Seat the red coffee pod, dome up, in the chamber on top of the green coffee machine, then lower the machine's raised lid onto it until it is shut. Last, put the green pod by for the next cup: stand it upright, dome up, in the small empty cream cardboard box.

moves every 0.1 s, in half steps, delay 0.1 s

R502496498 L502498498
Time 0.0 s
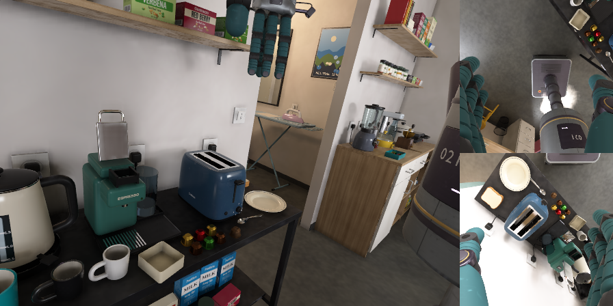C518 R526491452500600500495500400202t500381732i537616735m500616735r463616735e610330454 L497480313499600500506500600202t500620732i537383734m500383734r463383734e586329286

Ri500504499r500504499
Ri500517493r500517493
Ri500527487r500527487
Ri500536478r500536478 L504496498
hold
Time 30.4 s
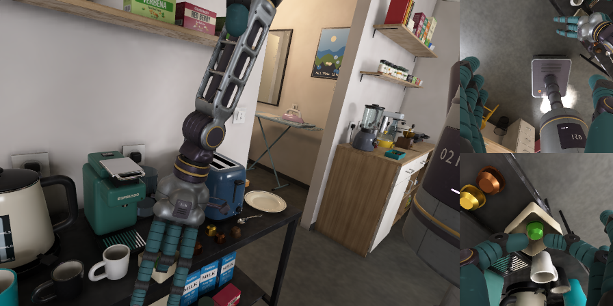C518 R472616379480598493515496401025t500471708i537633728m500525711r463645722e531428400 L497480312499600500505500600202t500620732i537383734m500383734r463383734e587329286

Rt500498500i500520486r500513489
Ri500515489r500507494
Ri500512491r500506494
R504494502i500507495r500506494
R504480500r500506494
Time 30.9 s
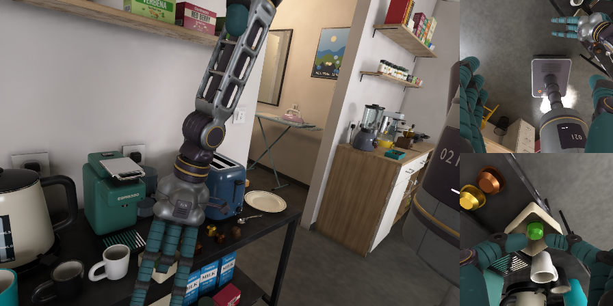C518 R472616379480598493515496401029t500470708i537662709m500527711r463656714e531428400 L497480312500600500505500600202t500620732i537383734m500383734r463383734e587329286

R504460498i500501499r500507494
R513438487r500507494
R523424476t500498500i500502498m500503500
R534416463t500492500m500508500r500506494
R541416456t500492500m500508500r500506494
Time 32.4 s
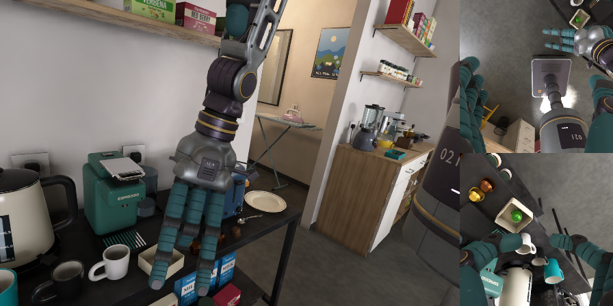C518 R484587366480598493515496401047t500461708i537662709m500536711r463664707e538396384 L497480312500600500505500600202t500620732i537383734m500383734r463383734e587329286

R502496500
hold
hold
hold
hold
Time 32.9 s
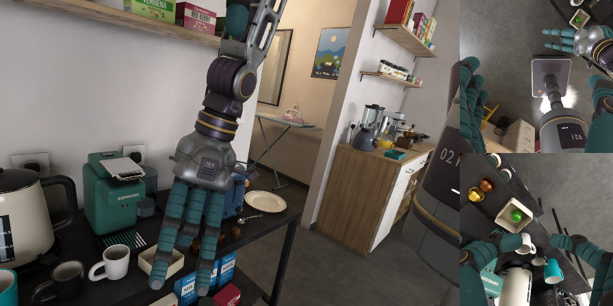C518 R484586366480598493515496401047t500461708i537662709m500536711r463664707e538396384 L497480312499600500505500600202t500620732i537383734m500383734r463383734e587329286

hold
hold
hold
hold
hold
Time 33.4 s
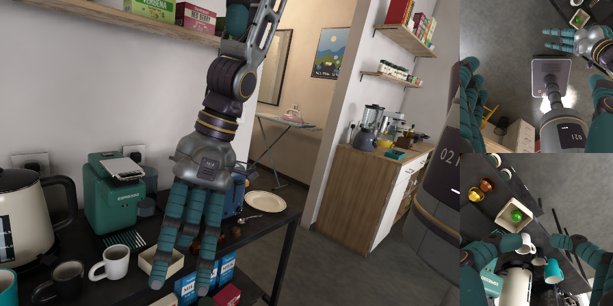C518 R484586366480598493515496401047t500461708i537662709m500536711r463664707e538396384 L497480312500600500506500600202t500620732i537383734m500383734r463383734e587329286

done
